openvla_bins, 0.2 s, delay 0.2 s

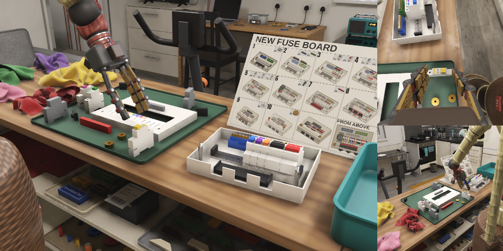R -146 -46 952, 44 90 7, -57 34 -75, 58. Base. Camera 480, 0 -91 -42

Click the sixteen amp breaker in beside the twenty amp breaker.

129 131 129 153 114 160 118 128 128 128
